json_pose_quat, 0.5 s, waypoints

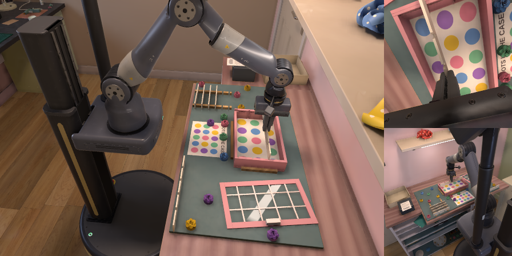R 581 -27 86, -1 2 -100, -100 1 1, 3. Base. Camera 391 -794 734, -8 75 -66, 99 10 0
{"arm": {"position": [0.581, -0.027, 0.086], "rotation": [0.004, -0.705, 0.709, 0.009], "gripper": 0.003}, "base": [0.000, 0.000, 0.000]}

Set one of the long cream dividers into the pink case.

{"arm": {"position": [0.583, -0.028, 0.082], "rotation": [0.003, -0.704, 0.710, 0.010]}}
